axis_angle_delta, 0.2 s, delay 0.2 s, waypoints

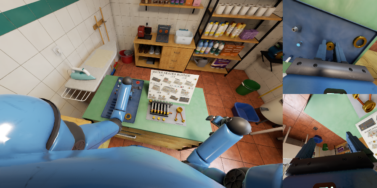R 389 -410 1106, 37 -23 -90, 53 85 0, 94. L 531 222 979, 0 0 -100, -99 -17 0, 24. Base. Camera 100 16 1718, 55 13 -82, 23 -97 0

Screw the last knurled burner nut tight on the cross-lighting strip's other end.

right position: 0.0 0.0 0.0
left position: -2.7 -4.0 0.0; rotation: 0.00 0.00 1.00 39.5; gripper: 0.0
base: 0.0 0.0 0.0
